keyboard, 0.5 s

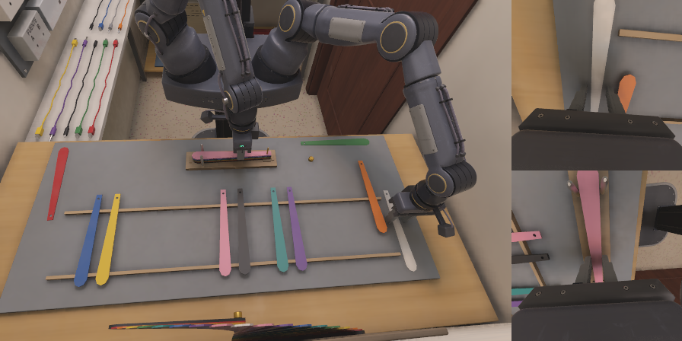R 4 676 476, 0 100 0, -8 0 100, 19. L 443 708 296, 0 100 0, -100 0 -7, 35. Base. Camera 1552, 6 85 52, 100 -7 0

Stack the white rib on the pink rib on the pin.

R> a1 f2 z16 L> x21
